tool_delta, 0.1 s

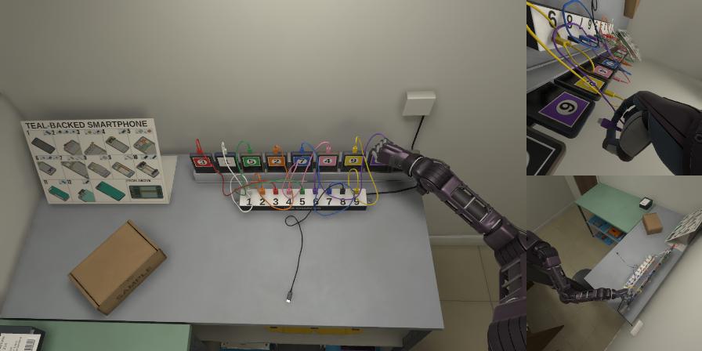R 267 1046 725, 0 38 93, -100 -7 3, 2, tips 16 28 90, 16 49 92, 5 38 52, -9 36 47, -19 35 42. Base. Camera 1240, -7 85 52, 100 8 0

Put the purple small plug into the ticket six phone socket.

R499499509501499500498t501508496i501491495m500500500r500499501l500500500 B500500500
